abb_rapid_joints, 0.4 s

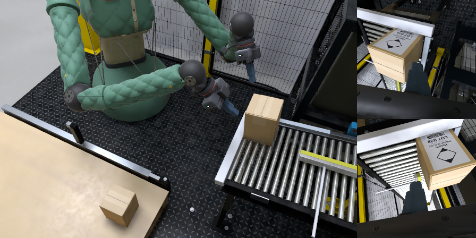R joints 59 7 -51 89 47 -69 14, 888 226 691, 46 61 -65, -75 66 9, 0. L joints 31 32 -7 122 28 -110 57, 759 372 693, 59 8 -81, -51 81 -29, 0. Torso joints 318. Camera 1376 -162 1377, -59 22 -77, 34 94 1
T_ROB_R: MoveAbsJ [58.9,7.3,-51.2,89.2,46.9,-69.0,14.4], vmax, fine, tool0;
T_ROB_R: g_MoveTo 0.0;
T_ROB_L: MoveAbsJ [31.1,32.0,-7.4,122.1,27.8,-110.0,57.1], vmax, fine, tool0;
T_ROB_L: g_MoveTo 0.0;
Set_torso [318.4];

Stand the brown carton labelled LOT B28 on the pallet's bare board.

T_ROB_R: MoveAbsJ [59.5,3.3,-52.3,81.0,46.0,-64.9,11.6], vmax, fine, tool0;
T_ROB_L: MoveAbsJ [30.8,32.3,-7.5,115.7,27.0,-103.9,54.3], vmax, fine, tool0;
